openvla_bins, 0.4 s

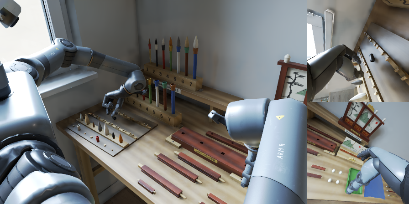R 260 164 597, 5 87 49, 87 -28 41, 96, tips 17 -13 122, 29 106 123, 6 107 125, -18 107 121. L -211 54 1236, -34 94 8, 78 33 -54, 12, tips 16 -26 124, 25 -66 125, 6 -44 75, -13 -40 67. Base. Camera 711, -5 -87 -49

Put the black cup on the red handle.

128 128 128 128 128 128 255 128 128 128 128 128 128 128 128 128 128 128 128 135 129 126 129 176 161 34 128 128 128 128 128 128 128 128 128 128 128 128 128 128 128
